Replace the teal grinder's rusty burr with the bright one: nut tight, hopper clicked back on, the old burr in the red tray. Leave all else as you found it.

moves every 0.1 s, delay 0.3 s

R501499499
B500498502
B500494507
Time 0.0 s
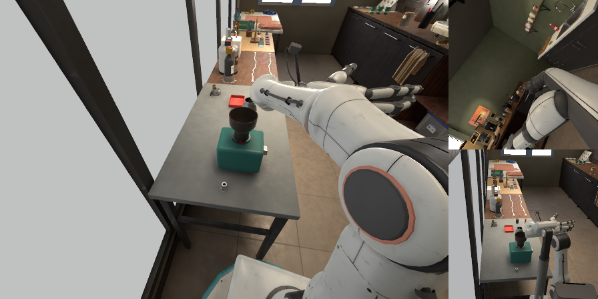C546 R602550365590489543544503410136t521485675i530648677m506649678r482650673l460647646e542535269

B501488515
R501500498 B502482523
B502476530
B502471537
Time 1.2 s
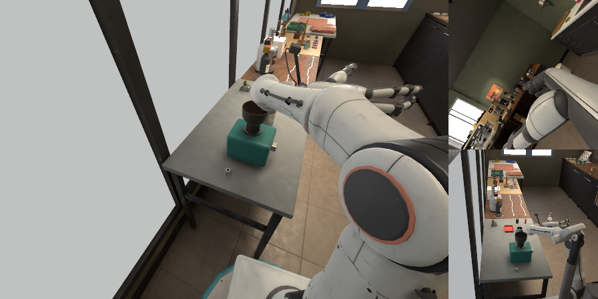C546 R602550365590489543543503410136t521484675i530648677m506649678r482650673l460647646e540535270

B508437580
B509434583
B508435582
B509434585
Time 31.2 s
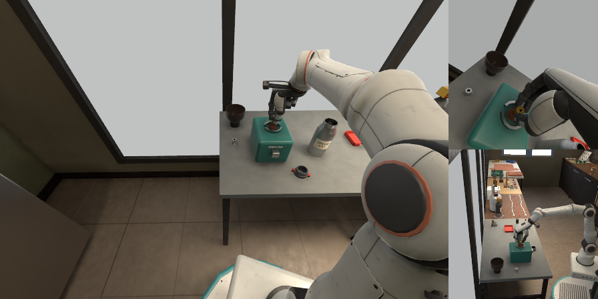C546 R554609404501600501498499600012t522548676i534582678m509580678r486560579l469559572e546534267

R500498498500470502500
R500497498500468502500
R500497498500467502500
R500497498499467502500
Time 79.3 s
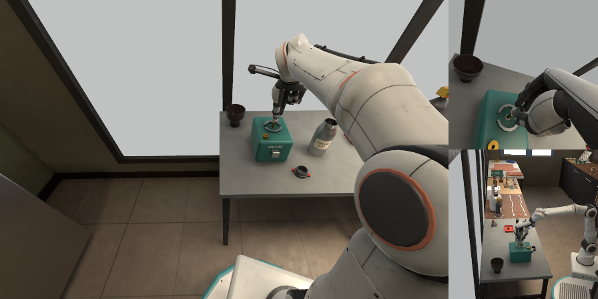C546 R554601404501600503544497590012t521550676i534582678m509583678r486560580l469560572e544534266

R497505499501503497500
R499507499
R500508499500500500500
R501508499
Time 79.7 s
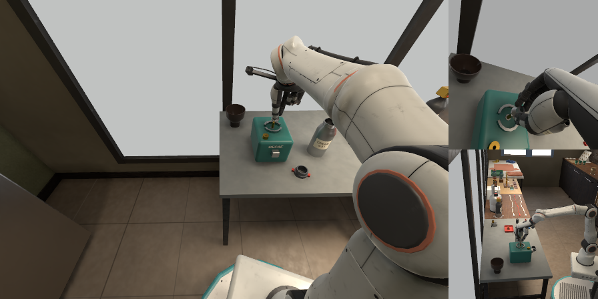C546 R553602404503600504547495588012t521550676i534582678m509583678r486560580l469560572e544534266

R501510498
R501511498
R500511499
R501511499
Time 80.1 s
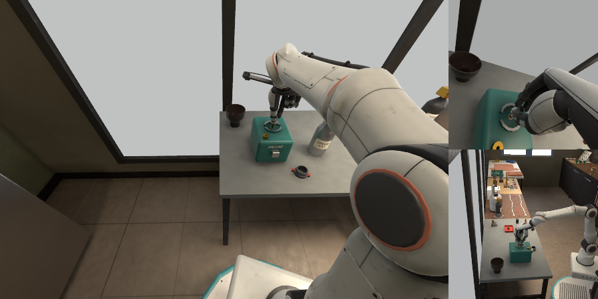C546 R553606404505600504548494588012t521550676i534582678m509583678r486560580l469560572e543534267

R501510498
R501507498
hold
hold
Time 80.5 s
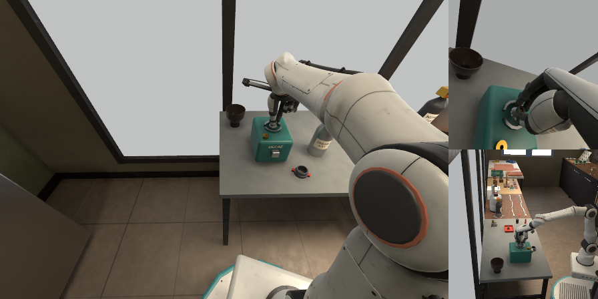C546 R553611404504600504548494588012t521550676i534582678m509583678r486560580l469560572e543534267

Rt502512497i498493498m500494498
R501499499t500504499i499498499m500498499
Rt500499500i500501500m500501500
R500497499t500499500i500501500m500501500
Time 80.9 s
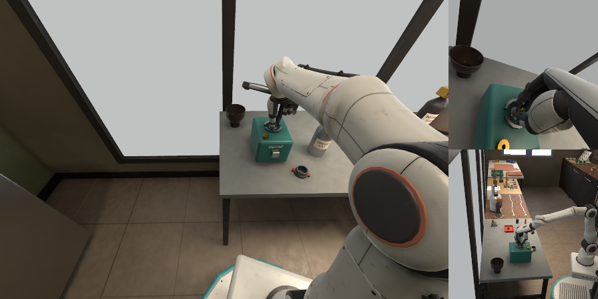C546 R553613404504600504548494588012t521550676i534582678m509583678r486560580l469560572e543534267

R500490499t500498500i500502500m500502500
R500483499500499500500t500498500i500502500m500502500
R499479496500493500500t500495500i500507500m500506500r500499502l500499502
R498481493500485501500t500490500i500512500m500511500r500496504
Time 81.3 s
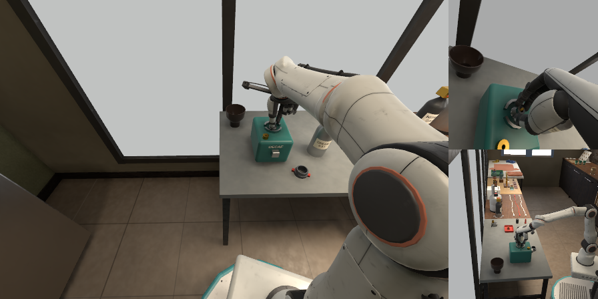C546 R553613404504600504548494588016t521547677i534584679m509584678r486560580l469560572e543534268

R496486489499479501500t500488500i500513500m500512500r500498508l501497507
R494492487499476501500m500509500r500499506l502496506
R493495487499475501500r500500504l501498507
R494496486500476502500r500500503l501499505
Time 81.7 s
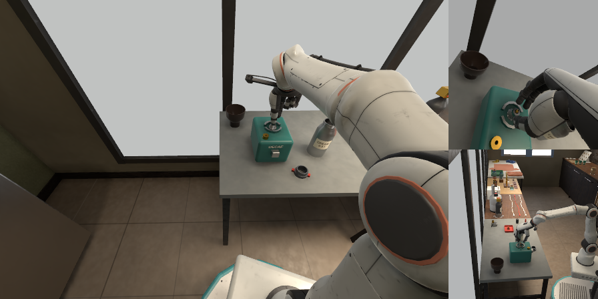C546 R552605402504600504534495594032t521540677i534593678m509593678r486558583l468559574e544534264

R493498486499477502500r500500503l500501504
R493498486499477502500r500500503l501500503
R493499486499475502500r500500503
R493500486499475502500r500500503
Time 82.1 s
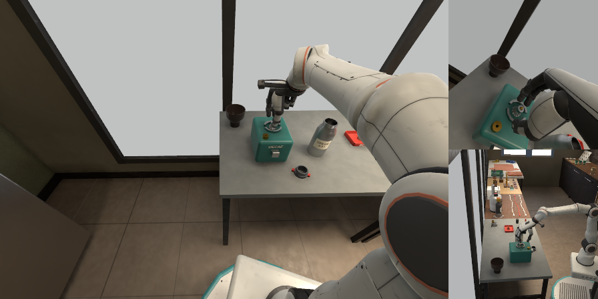C546 R549603396502600504499496600045t521534677i534599679m509599678r486557589l470555582e545533259

R493501486499475502500
R493502487499475502500
R494503489499478502500
R496505492498483501500
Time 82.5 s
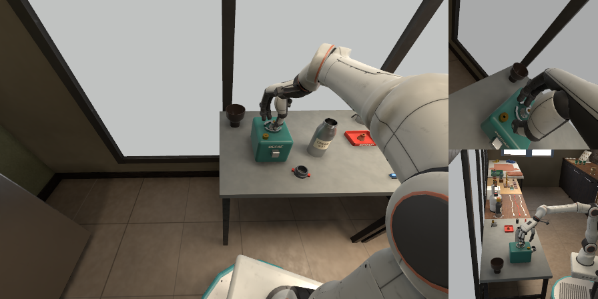C546 R546603391501600503463497593045t521533677i534599679m509599678r486557593l470555584e546533258

R498507495498489501500
R500508497499495501500
R501506498
hold
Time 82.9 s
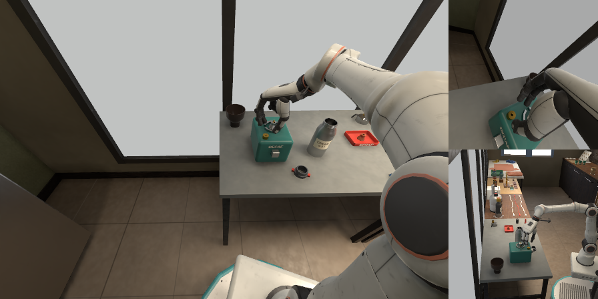C546 R543605387500600502437498578045t521533677i534599679m509599678r486557594l470555585e547533262

hold
R500511499t500503500i500495500m500497500
R500522499t500509500i500490500m500491500
R500523499t500512500i500486500m500488500
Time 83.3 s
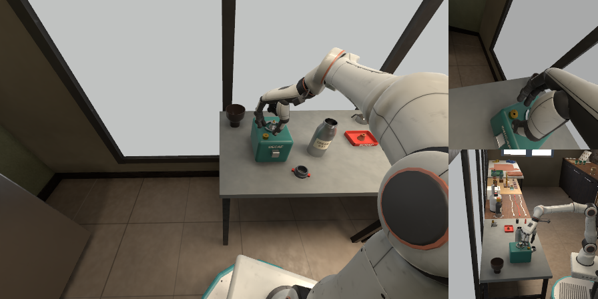C546 R543607387499600502435498576045t521533677i534599679m509599678r486557594l470555585e548534264

R500516499t500512500i500486499m500488500
R500508499t500511500i500492499m500489500
Rt500504500i499498500m500494500
Rt501502499i499498500m500499499
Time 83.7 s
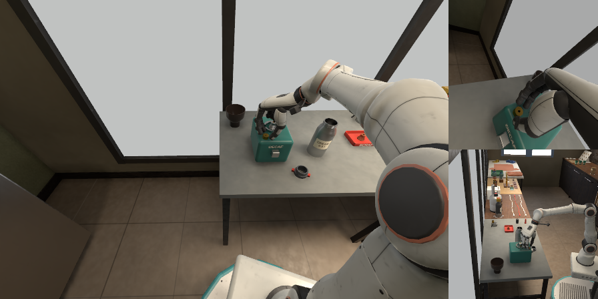C546 R543615387499600501435498576025t521543677i534588679m509589678r486557594l470555585e548534265

Rt501508497i499495499m499497498r500500497l500500498
Rt501513495i499492497m499494496r500500496l501500496
Rt501512496i499494497r500500496
Rt501513497i499493498m500493498r500500496l501501496
R500498499t502513497m500494498r500500496l501501496
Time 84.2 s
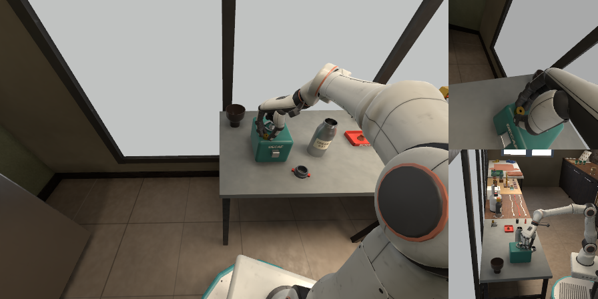C546 R543616387499600502435498576016t521546677i534583679m509585678r486557593l470555584e548534265

R500491499r500500496
R501484500500499500500i498493498r500501496l500501497
R505474507500498500500t502513496i498492497m500493497r499501496l500501497
R510469514500497500500t502514496r499501496l500501497
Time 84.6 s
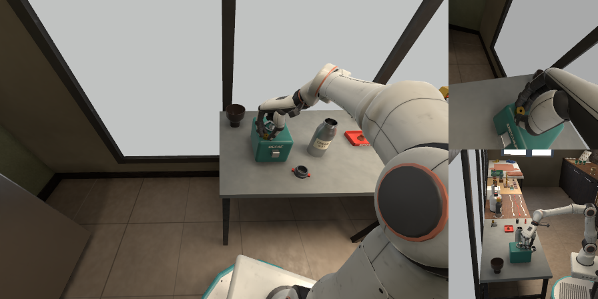C546 R543616387499600501435498576014t520547676i534582678m509584678r486557587l470556579e548534265

R515473523500496500500r499501497l500501497
R519481530500495500500r500502497
R519492530500495500500l500501498
R515499524500496501500
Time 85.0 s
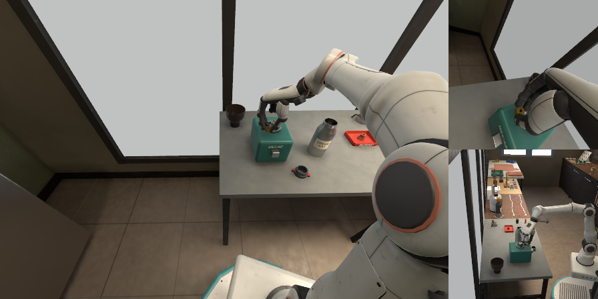C546 R545607390499600502433498575014t520548676i534582678m509584678r486558583l470558575e549535268

R509504514500497501500r499502499l500501499
R505506506
R502504501
hold
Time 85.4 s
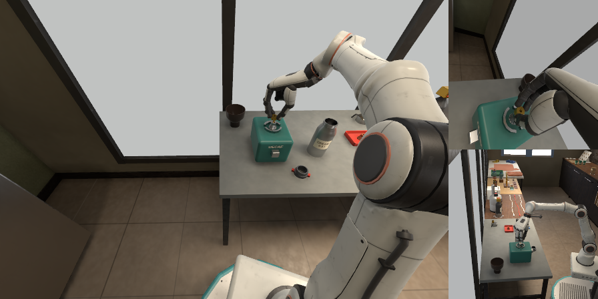C546 R552602402498600501428498570014t520548676i534582678m509584678r486560580l469559572e554540282

hold
R500499499
hold
hold
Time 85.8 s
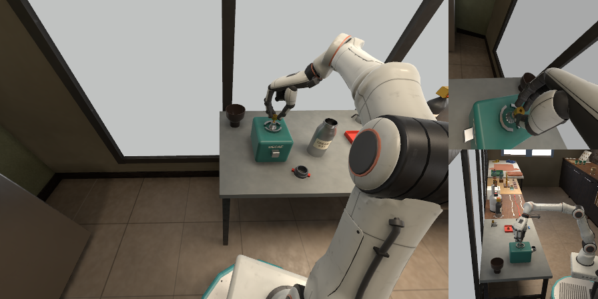C546 R553604404498600501427498569014t520548676i534582678m509584678r485561579l469560572e555541285

R500499499t504515496
R500500499
hold
R500499499
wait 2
R502501500500500501500
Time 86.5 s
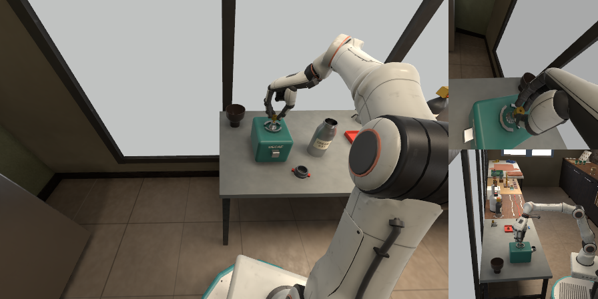C546 R553605404498600501427498569014t521548676i534582678m509584678r485561579l469560572e555541285

R503503500499500502500
R502504500
R500504499
R500503498
R500504499
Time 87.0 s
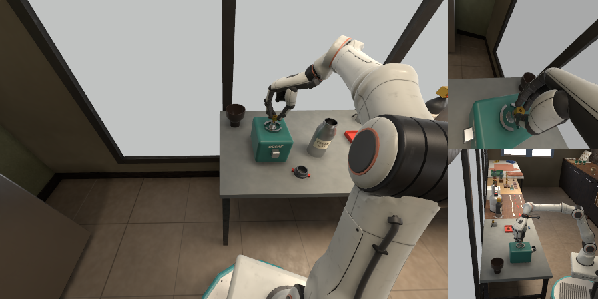C546 R554606404497600500427498569014t521548676i534582678m509584678r485561579l469560572e555542286

R501503499
R500502499500502500500
R500501500500512500500
R500501500500524500500
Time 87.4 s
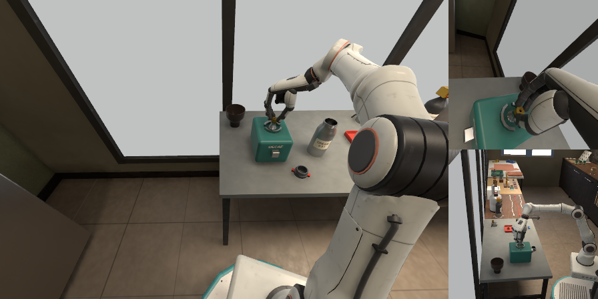C546 R554608404496600500427498569014t522547677i534582678m509583677r485561579l469560572e555542286

R500502499501530499500t501515495i498492497m500495498
R500502499501532499500
R500502499500530499500
R501502499500528499500
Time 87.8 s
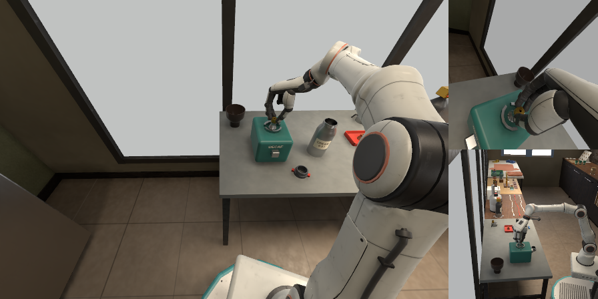C546 R554608404496600500446498584013t522547677i534582678m509582677r485561579l469560572e554540282

R501502500500527498500
R501502500500527498500
R501502500500526498500
R501502500500525499500
